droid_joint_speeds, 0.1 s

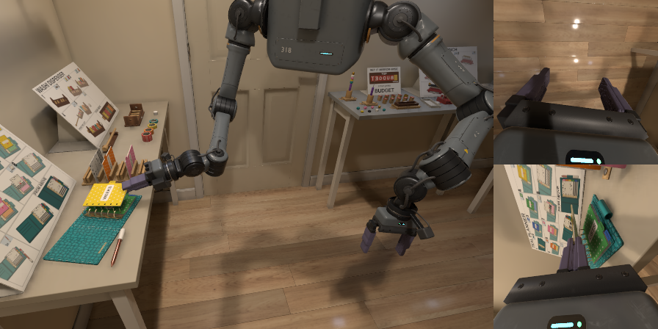R joints 13 11 -29 74 67 -23 -89, 595 -387 845, 68 -71 -21, -30 -1 -95, 2. L joints 17 55 -36 98 -68 -35 -51, 413 356 746, 15 -5 -99, 42 -90 11, 94. Torso joints 426. Base. Camera 1033 215 1361, -76 -35 -55, -42 91 1

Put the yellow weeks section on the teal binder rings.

[0.02, -0.03, 0.00, -0.05, 0.05, -0.01, -0.06, 1.00, 0.00, 0.00, 0.00, 0.00, 0.00, 0.00, 0.00, 0.00, 0.000, 0.000, 0.000, 0.00]
